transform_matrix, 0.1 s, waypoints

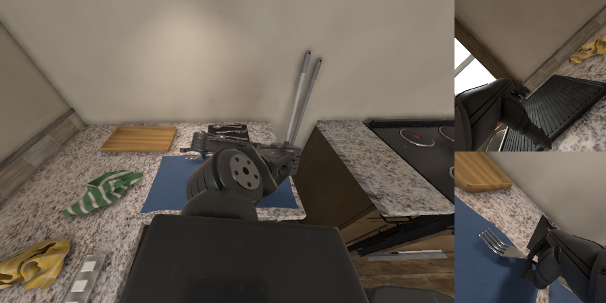R 206 -584 957, 0 -1 -100, 10 -100 1, 0, tips 15 30 91, 16 45 92, 6 38 54, -9 35 48, -18 34 44. L 418 230 1023, 53 -1 -85, -85 0 -53, 81, tips 13 10 103, 18 -89 104, 3 -90 105, -11 -90 102, -24 -88 86. Base. Head -86 46. Camera 56 -81 1513, 5 -69 -72, -100 -7 0
right matrix: 0.995 0.096 0.003 0.206 0.096 -0.995 -0.011 -0.584 0.002 0.011 -1.000 0.957; gripper: 0.000; thumb: 0.015 0.030 0.091; index: 0.016 0.045 0.092; middle: 0.006 0.038 0.054; ring: -0.009 0.035 0.048; little: -0.018 0.034 0.044
left matrix: -0.001 -0.851 0.526 0.418 -1.000 -0.002 -0.006 0.230 0.006 -0.526 -0.851 1.023; gripper: 0.081; thumb: 0.013 0.010 0.103; index: 0.018 -0.089 0.104; middle: 0.003 -0.090 0.105; ring: -0.011 -0.090 0.102; little: -0.024 -0.088 0.086
base: 0.000 0.000 0.000
head: -1.498 0.801

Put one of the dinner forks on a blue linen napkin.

right matrix: 0.998 0.065 -0.005 0.250 0.065 -0.998 -0.001 -0.550 -0.005 0.001 -1.000 0.953; gripper: 0.001; thumb: 0.015 0.035 0.089; index: 0.017 0.040 0.090
left matrix: 0.000 -0.855 0.518 0.418 -1.000 -0.004 -0.006 0.230 0.007 -0.518 -0.855 1.023
head: -1.488 0.802
